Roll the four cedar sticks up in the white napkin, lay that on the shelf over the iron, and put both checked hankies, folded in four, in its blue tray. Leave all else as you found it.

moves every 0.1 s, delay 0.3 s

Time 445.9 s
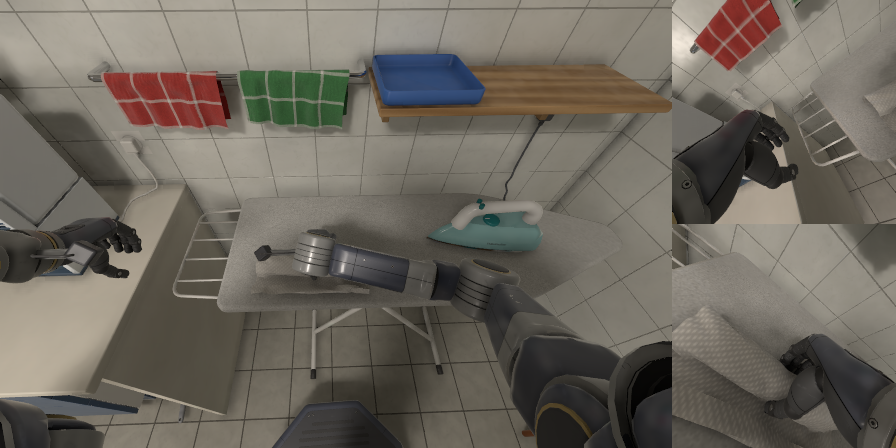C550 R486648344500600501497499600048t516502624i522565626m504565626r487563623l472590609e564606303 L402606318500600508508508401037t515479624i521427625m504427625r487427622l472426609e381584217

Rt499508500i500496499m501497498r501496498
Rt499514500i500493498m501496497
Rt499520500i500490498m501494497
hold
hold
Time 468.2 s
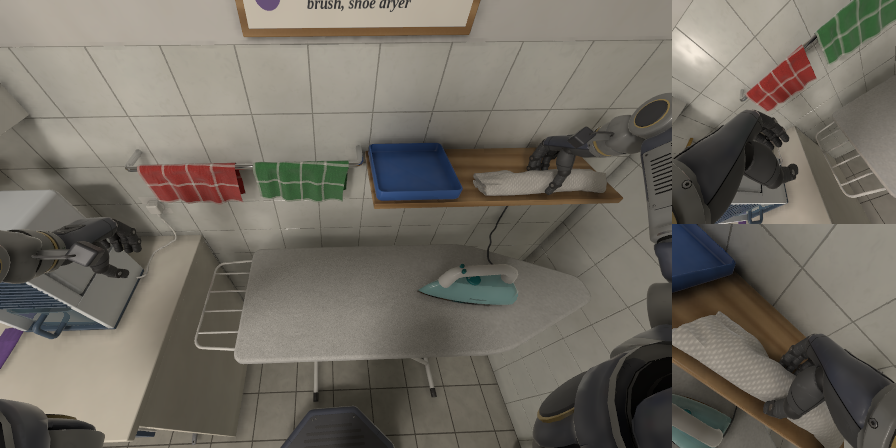C550 R622604377500600501485499599047t516502624i521564626m504563626r487562622l472590609e615580281 L401606318499600509508509401037t515479624i521427625m504427625r487427622l472426609e381584217

R500501499
hold
hold
Rt499518500i500494498m500498499r500500499
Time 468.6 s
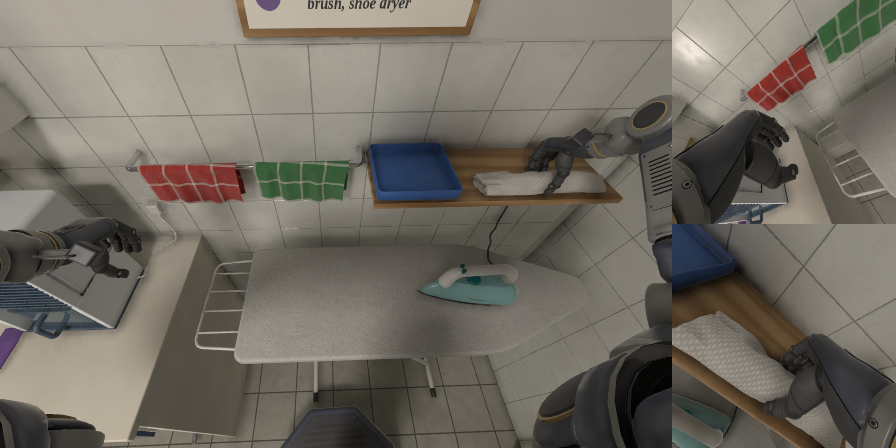C550 R622605378500600501485499599047t516502624i521564626m504563626r487562622l472590609e615581281 L401606318499600509508509401037t515479624i521427625m504427625r487427622l472426609e381584218

R500500498t499509501i500510501m500512501r500511501l500503499
Rt499498501i500525501m500525501r499525502l501504498
R500499499t499493500i500527500m500529500r499527500l501504498
R500498498t499489499i500523498m500521498r501520499l500506497
Rt500495499m500511498
Ri500505499r501508499
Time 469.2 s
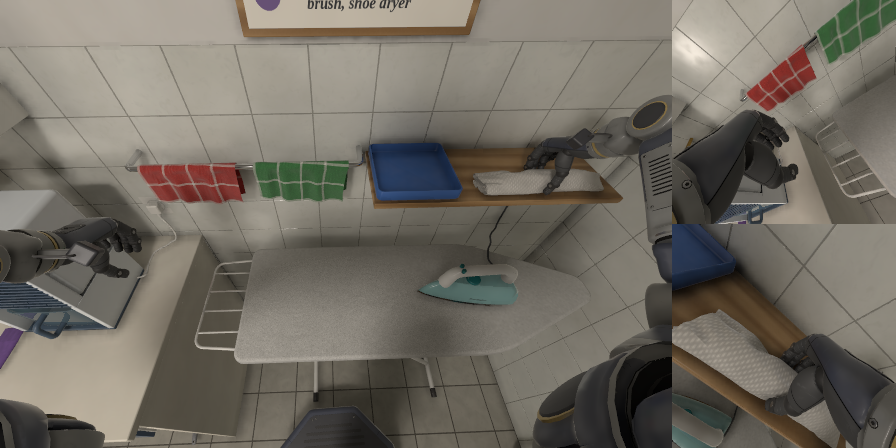C550 R622605377500600501485499599063t515503625i521581628m504581627r487580624l473592608e615581281 L401606318499600509508509401037t515479624i521427625m504427625r487427622l472426609e381584218

Rr500505499
R499499497
hold
R500499498
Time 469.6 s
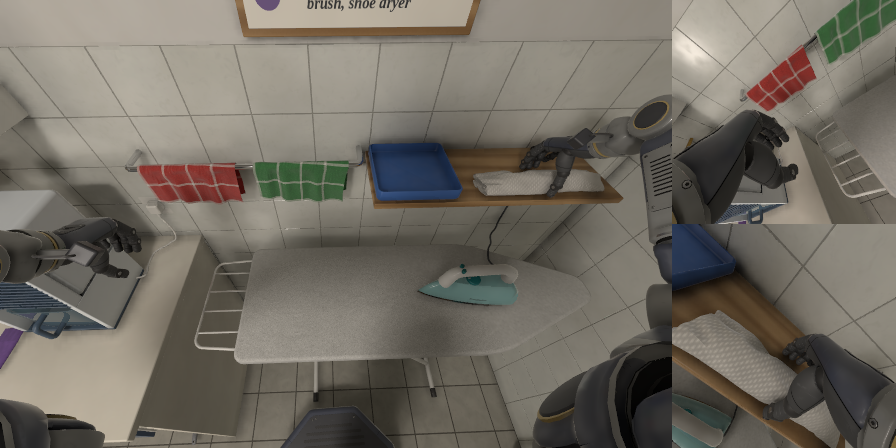C550 R622604377500600501485499599086t515496624i521597625m504597625r488596622l473595607e615581280 L401606318499600509508509401037t515479624i521427625m504427625r487427622l472426609e381584217

hold
R500498498
hold
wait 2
R500495499
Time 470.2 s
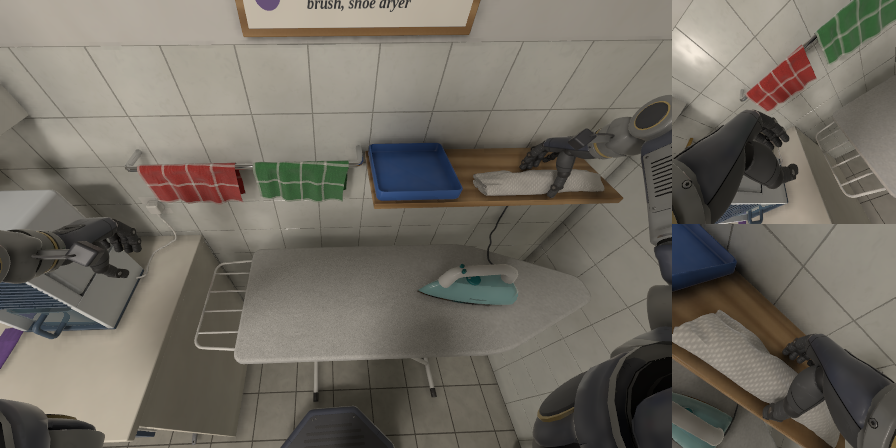C550 R622604377500600501485499599086t515496624i521598625m504597625r488598622l473595607e615581280 L401606318499600509508509401037t515479624i521427625m504427625r487427622l472426609e381584217

R500491499
R499488498
R499487498
R499487498
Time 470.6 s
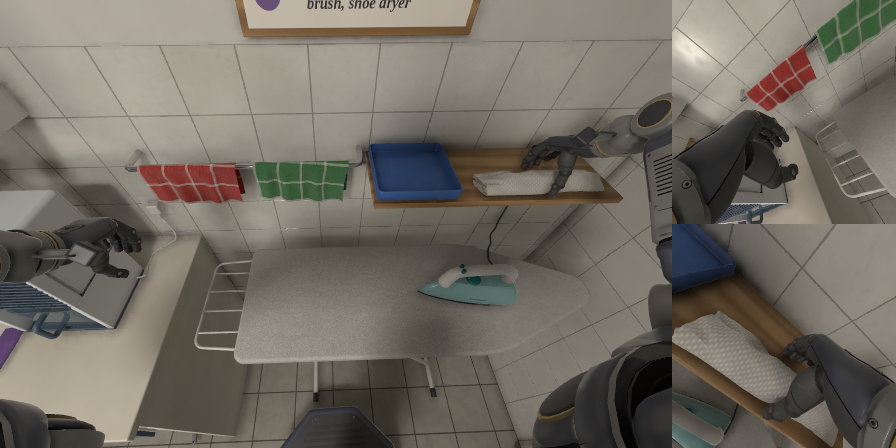C550 R622603377500600501485499599086t515496624i521598625m504597625r488598622l473595607e615580280 L401606318499600509508509401037t515479624i521427625m504427625r487427622l472426609e381584217

R499487498e503489502
R500486498
R500486498
R498485497501501500500
